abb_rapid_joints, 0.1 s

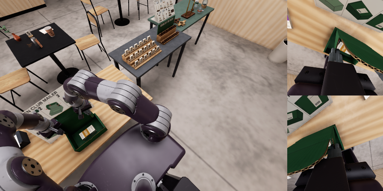R joints -24 48 33 62 -1 36 38, 491 -1 985, 0 -1 -100, -24 -97 1, 3. L joints 1 46 27 81 0 26 14, 493 196 987, 1 0 -100, 25 -97 0, 3. Torso joints 890. Base. Camera -8 -47 1751, 36 -37 -86, -71 -71 0
T_ROB_R: MoveAbsJ [-23.8,48.5,33.4,61.9,-0.9,36.5,38.4], vmax, fine, tool0;
T_ROB_R: g_MoveTo 3.3;
T_ROB_L: MoveAbsJ [0.8,45.8,26.9,80.5,-0.2,26.3,13.6], vmax, fine, tool0;
T_ROB_L: g_MoveTo 3.1;
Set_torso [890.2];
Set_base [0.0,0.0,0.0];

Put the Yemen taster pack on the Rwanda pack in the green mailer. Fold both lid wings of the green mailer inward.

T_ROB_R: MoveAbsJ [-23.6,48.2,33.5,62.2,-0.9,36.3,35.2], vmax, fine, tool0;
T_ROB_R: g_MoveTo 6.4;
T_ROB_L: MoveAbsJ [1.2,45.7,27.0,80.7,-0.1,26.2,10.1], vmax, fine, tool0;
T_ROB_L: g_MoveTo 6.3;
